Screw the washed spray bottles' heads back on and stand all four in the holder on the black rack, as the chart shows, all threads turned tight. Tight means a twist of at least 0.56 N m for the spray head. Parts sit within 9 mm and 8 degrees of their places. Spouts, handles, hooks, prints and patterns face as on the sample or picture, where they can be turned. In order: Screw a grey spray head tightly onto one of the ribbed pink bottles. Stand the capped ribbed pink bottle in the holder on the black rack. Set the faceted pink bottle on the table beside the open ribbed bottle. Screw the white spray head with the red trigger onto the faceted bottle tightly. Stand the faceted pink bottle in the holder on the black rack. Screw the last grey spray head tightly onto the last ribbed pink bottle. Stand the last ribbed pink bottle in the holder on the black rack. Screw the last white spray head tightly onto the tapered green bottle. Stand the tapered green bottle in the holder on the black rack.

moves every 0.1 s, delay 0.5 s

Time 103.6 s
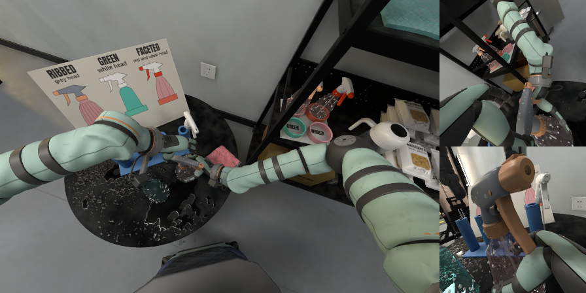C564 R482639290417550476472500596059t508505605i518574605m505579605e583573280 L482604291501600501413501451055t513494604i518427605m504427605e396568248 E488534

R556486505500518501500t507538493m499485499e539485481 L501500541511506498500
R559486505500519501500e538484478 L501502537508505499500
R561486505500520500500 L500503529505503500500
R560486505500520500500 L500501520503502501500
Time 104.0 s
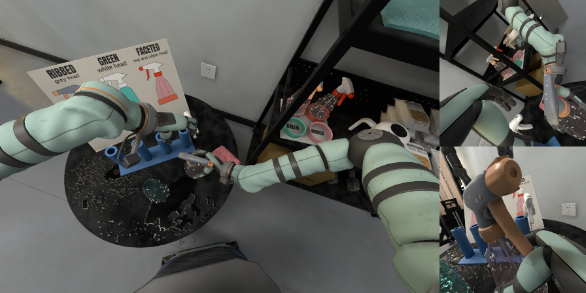C564 R495630292415550484482500598059t508505605i518573605m505579605e594565280 L483594305506598519410513459055t513494604i518427605m504427605e398567251 E488534

R560486505501520500500 L500500510
R560486506501520500500t505538493 L500499502501500500500
R560486506500520500500
R559486506500520500500
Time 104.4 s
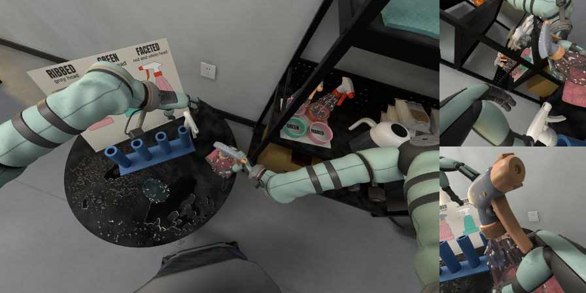C564 R517625294414550506507500600059t511504605i518573605m504579605e607558272 L483595321509595529407519467055t513494604i518427605m504427605e402568253 E488534

R559486506500520500500
R560486506500521500500
R559486506501521500500
R559486508501520500500
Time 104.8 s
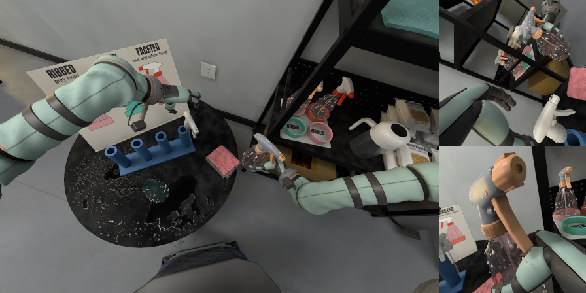C564 R547618298421550534540500592059t513504605i518573605m504579605e623545258 L483595325509595531407519469055t513494604i518427605m504427605e405568255 E488534

R557487511500519500500
R553489515500518500500
R546491521501516499500
R540493525500513499500
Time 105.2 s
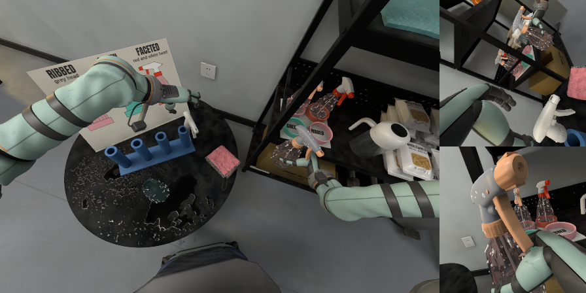C564 R574612302435550557566500575059t513504605i517573605m504579605e628533248 L483595325509595531407519469055t513494604i518427605m504427605e405568255 E488534

R535495530500511500500
R530496534501509500500
R526498536500507500500
R522498535500507500500
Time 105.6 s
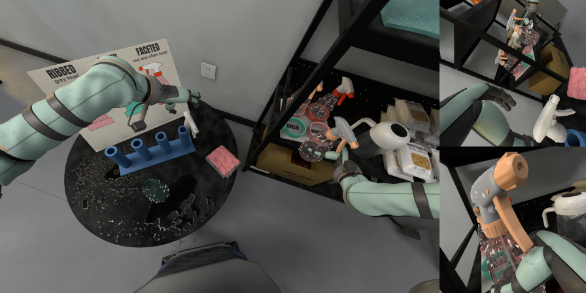C564 R598608309451550572583500556059t513504605i517573605m504579605e629525243 L483595325509595531407519469055t513494604i518427605m504427605e405568256 E488534

R516498528500505499500e495509513
R511497519500503499500e495508513
R506497510
R502497502500501500500 L500498498
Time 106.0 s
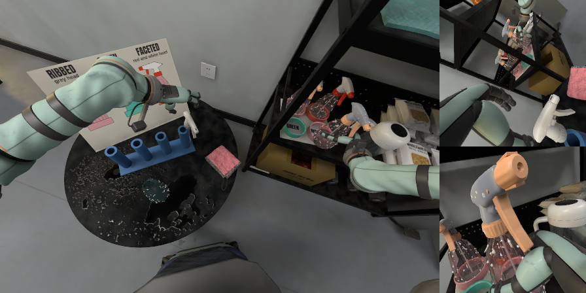C564 R612608323461550578590501544059t513504605i517573605m504579606e629526245 L483595325509595531407519469055t513494604i518427605m504427605e405568255 E488534

hold
hold
hold
hold
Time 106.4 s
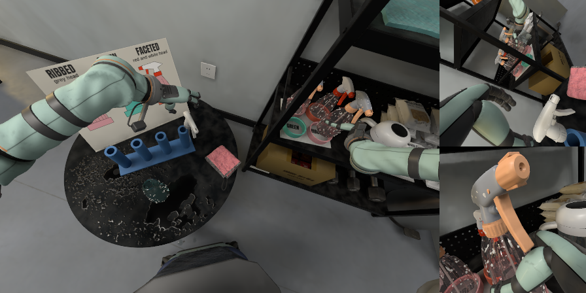C564 R617608333465550579592500540059t513504605i517573605m504579606e627528248 L483595325509595531407519469055t513494604i518427605m504427605e405568255 E488534

R499505499503502502500
R499513499505503504500
R500515499504502504500
R500513499t502529496i500480498m499489499
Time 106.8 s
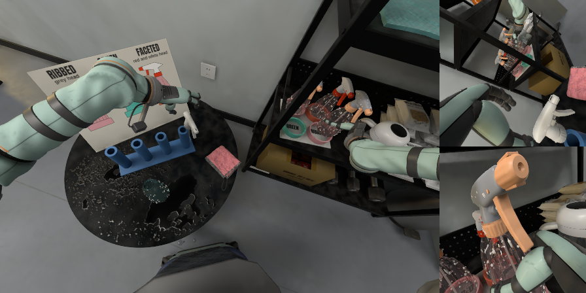C564 R618608333466550579592501539059t513504605i517573605m504579606e627528249 L483596325509595531407519469055t513494604i518427605m504427605e405568255 E488534

R499511499501501500500t501510500i500493500m500496500
R499510499t500499500i500501500m500501500
R499505499t500499500i500501500
Rt500500501i500501500m500502500
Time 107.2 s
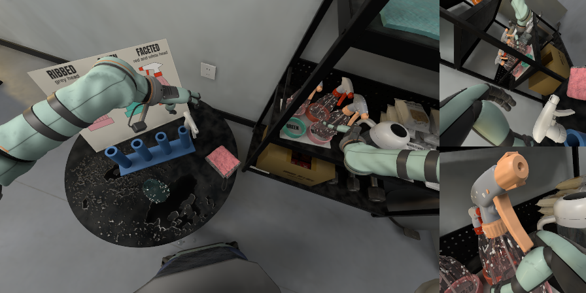C564 R618613333466544583593503537059t513504605i517573605m504579606e626533251 L483596325509595531407519469055t513494604i518427605m504427605e405568255 E488534

R500499498t499500500i500501500m500502500
Rt499497500i500506500m500505500
Rt499490498i500510499m500511498
Rt498485496i500515497m500513496 Le505508499
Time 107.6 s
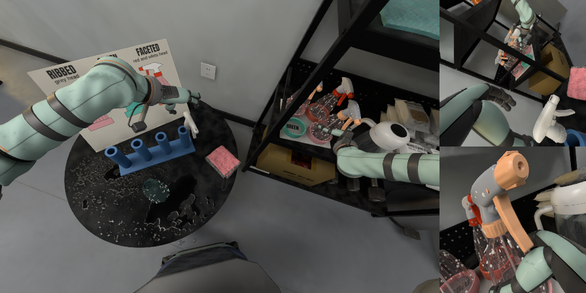C564 R617618333466543584593503536065t514500605i518576605m504581606e626537254 L483596325509595531407519469055t513494604i518427605m504427605e405568255 E488534

Rt499489497i500510498m500507498 L500498499e514524495
Rt500496498m500501500 Le524535492
Le531537491
Rt500501500i500499500 Le536535491
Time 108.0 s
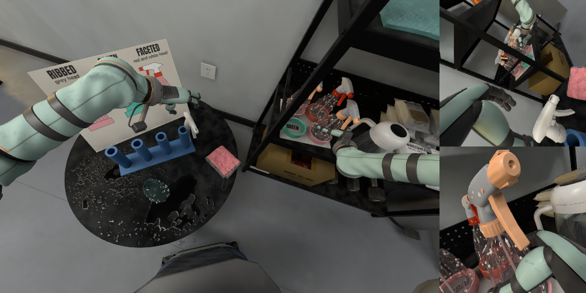C564 R618618333466544583593503536077t514496604i518582605m504587605e626537254 L483596325509595531407519469055t513494604i518427605m504427605e405569255 E488534

L500498499e540531491
Le545527491
Le548521492
L500498499e545515493
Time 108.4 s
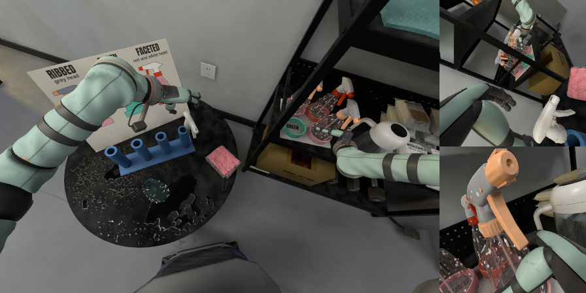C564 R618618333466544583593503536081t513486602i518593603m504593604e626537254 L483596325509595531407519469055t513494604i518427605m504427605e414581252 E488534

Le528507496
L500498499
hold
hold
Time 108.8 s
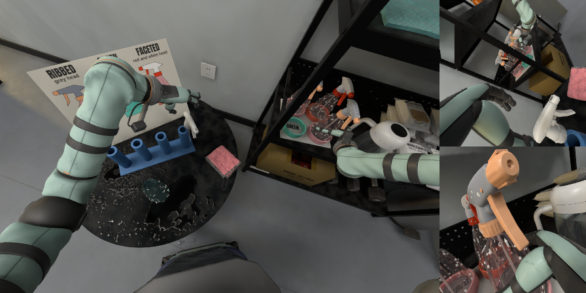C564 R618618333467544583593503536081t513487602i518592603m504593604e626537253 L483595325510595531407520469055t513494604i518427605m504427605e432593248 E488534

hold
R501502496
R503505491
R506503483
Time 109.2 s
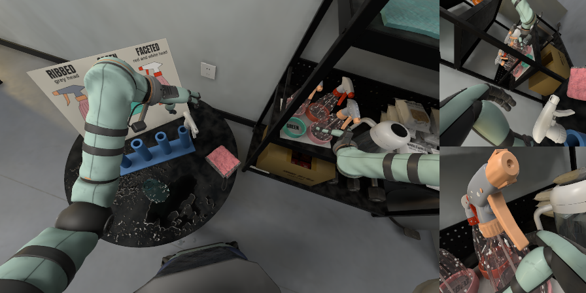C564 R617618333466544583593503536081t513487602i518592603m504593604e626537253 L483596325509595531407519469055t513494604i518427605m504427605e439595247 E488534

R507499475
R506497469
R503495465500501500500
R496493457500503500500
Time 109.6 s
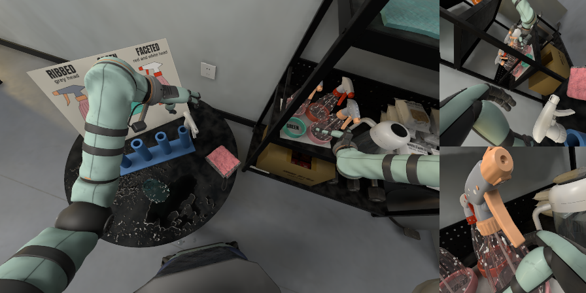C564 R618619331467544583593503536081t513487602i518592603m504593604e626538253 L483596325509595531407519469055t513494604i518427605m504427605e439595247 E488534

R490492450500504500500
R483492449
R475493453t500502501i500497501m500497501
R464497461500497500500t500504502i500496502m500495501
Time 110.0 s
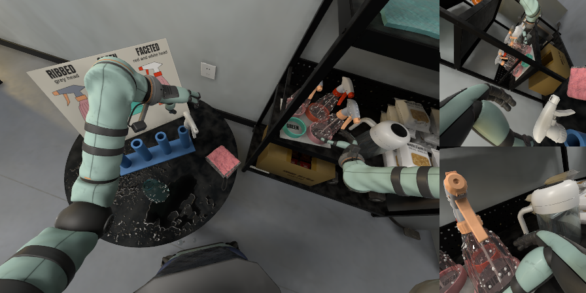C564 R621619318467544584594503535081t513487602i518592603m504593604e628535249 L483596325509595531407519469055t513494604i518427605m504427605e439595247 E488534

R454501471500492499500t500505502i500496502m500495501e498520507
R445504480500488499500m499496501e495527513
R438506485500486499500t500504501i500496501m499495500
R436506487500486499500t500502501i500495501m500496500
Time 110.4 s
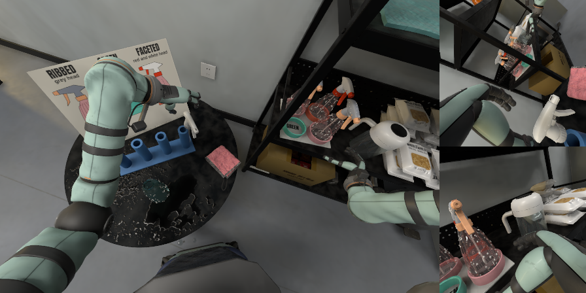C564 R615617299470544585595503532081t513487602i518592603m504593604e629532245 L483596325509595531407519469055t513494604i518427605m504427605e439595247 E488534

R436506488500485499500t500503500
R436507488500485499500t500506501
R435507488500485500500t500512502i500496501m500497501e481541514
R435506488500485500500t499500500i500500499m500499500e477540515
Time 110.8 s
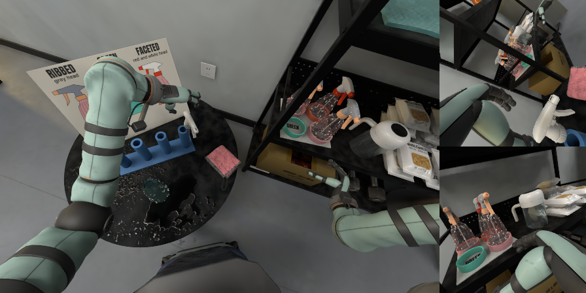C564 R590618287459545579589501546081t513492604i518586605m503586605e628542248 L483595325509595531407519469055t513494604i518427605m504427605e439595247 E488534

R435506488500485499500t500497499i500501499e474539513
R435507488500485499500t500495499m500501500e470538513
R435506489500484499500e467535513
R435507489499484499500e463532514
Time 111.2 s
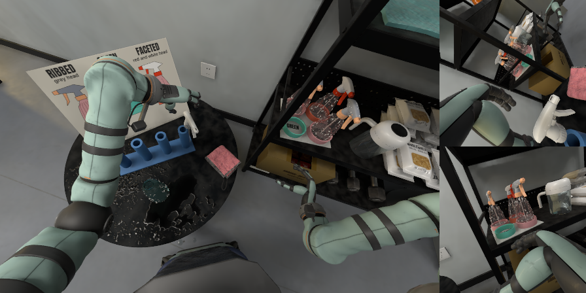C564 R562622282444546568578501563071t513499605i518582606m504583605e622560253 L483595325509595531407519469055t513494604i518427605m504427605e439595247 E488534

R435507488499485499500e459528515
R435506488500485499500e456524515
R435506489500485499500e454520514
R438507490500486499500e454516513
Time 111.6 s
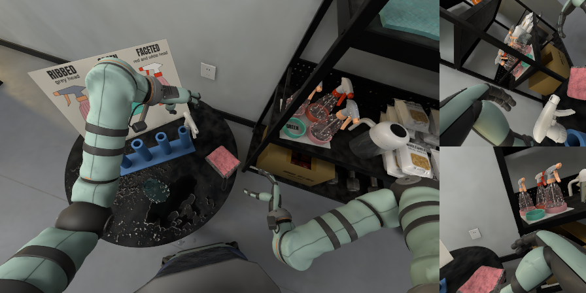C564 R533626277431547554562500579075t512496604i518583605m504583605e610578258 L483596325509595531407519469055t513494604i518427605m504427605e439595247 E488534

R442508491499488499500e454512511
R448509493499491499500e458509508
R456510496500493499500e463507505
R466509498500495499500e471504503
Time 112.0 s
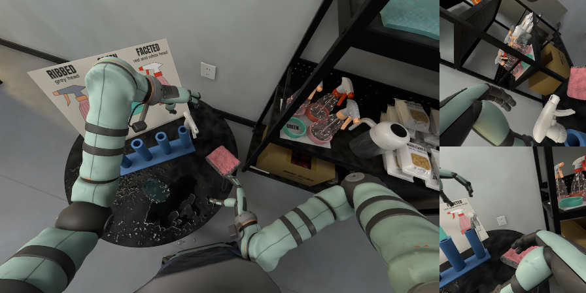C564 R508629272422549540546500589075t512495604i518583605m504583605e596587262 L483596325509595531407519469055t513494604i518427605m504427605e440595247 E488534

R476506499500497500500
R488502499
hold
hold
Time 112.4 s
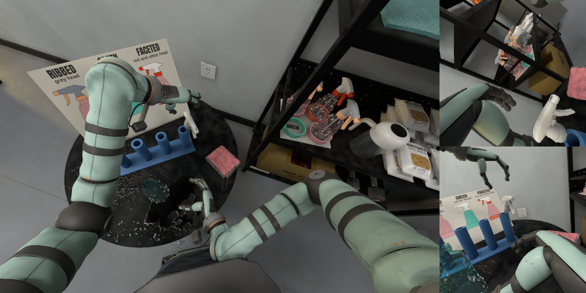C564 R482634268418550527531499595075t512495604i518583605m504583605e573595266 L483596325509595531407519469055t513494604i518427605m504427605e440595247 E488534

R492501502 L503505503492500504500e493487514
R483504504 L506512507483500508500e487473527
R478506505499499500500 L505519508479500510500e493468529
R476506506 L504523507480499509500
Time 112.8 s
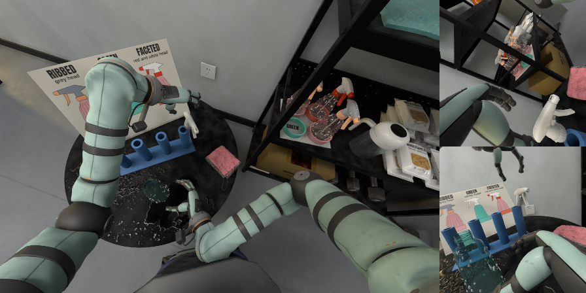C564 R476636268417550525528499596075t512495604i518583605m504583605e567596266 L483596325509595531407519469055t513494604i518427605m504427605e440595247 E488534

R478504505 L502526503488499506500
R482502504t500503500i500496500m500498500 L499527500496500502500
R485501504t500505500i500494500m500495500 L498524499
R486500503i500494500 L499519499t500496500i500504500m500503500e498504497
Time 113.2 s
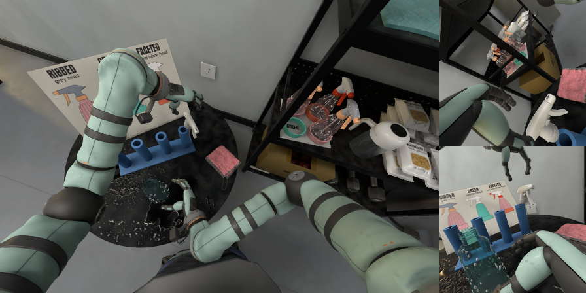C564 R469639270417550524528500596075t512495604i518583605m504583605e562596266 L485602327499599510406503467055t513494604i518427605m504427605e437586256 E488534

R492499502t500504500i500494500m500495500 L499516498t500494500i500506500m500505500e498502498
Rt500505500i500494500m500495500 L499514498i500506500e501502498
Ri500494500m500495500 L500508499t500495500i500505500m500504500
Rt500504500i500494500m500495500 Lt499496500i500505500m500504500
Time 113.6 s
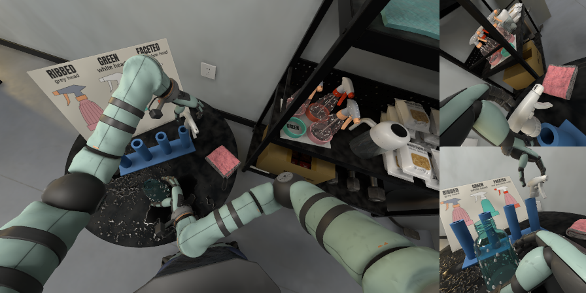C564 R461641272417550524528500596069t513498605i518579605m504581605e554597264 L485614328494600498406494466055t513494604i518427605m504427605e439584257 E488534

Rt500499500i500494500m500495500 Lt499496500i500505500m500504500
Rt500506500i500496500m500499499 Lt500496500i500504500m500504500
Rt501518499i500491499m500497499 Lt500496500i500504500m500504500
Rt501529496i499486498m500494499 Lt500496500i500504500m500504500
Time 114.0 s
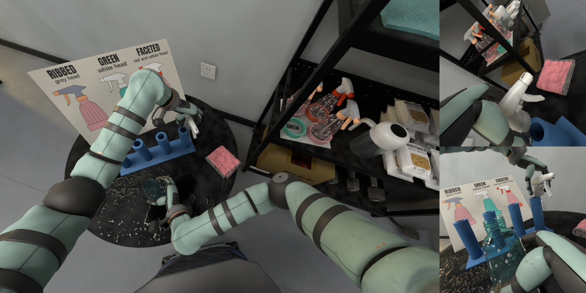C564 R459641273417550524528500596058t513503605i518572605m504575605e552597264 L484621328494600499406494466043t513488604i518434605m504432605e438586256 E488534

Rt502529496i499484498m500492499 Lt500496500i500504500m500504500
Rt502529495i499480497m500488499 Lt500501500i500499500m500504501
R501497500 L500496499m500504501
R505493503500502500500 L501489499500500499500m500502500
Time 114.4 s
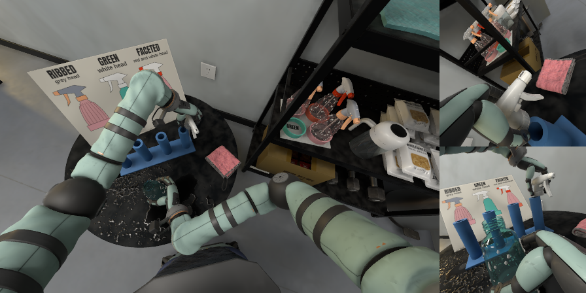C564 R459641273417550524528500596054t513505604i518569605m504573605e553597264 L484621328494600499406494466034t513484604i518439605m504437605e438586256 E488534

R511488508500505500500 L501479499t501488498i500507499
R519490515500509500500e509496507 L501469499501500498500t502477495i499514497m500504498
R525494520501512500500e511497505 L502462500501500496500t502471491i499518495m500508497
R527497522501516500500e511500501 L502459500501500496500t502477493i499515496
